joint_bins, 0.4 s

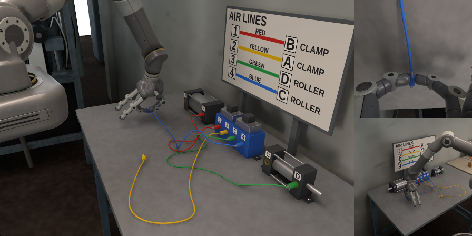R joints -31 62 -7 85 -131 -37 16, 604 339 36, 0 26 -96, -98 20 6, 7, tips 0 -18 157, 30 122 159, 0 12 160, -30 126 155. Torso joints 931. Base. Camera 0 -684 560, 54 72 -43, 80 -60 0

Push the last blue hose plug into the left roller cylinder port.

166 99 139 174 150 150 103 0 128 128 128 128 128 128 128 128 128 128 128 128 128 128 128 128
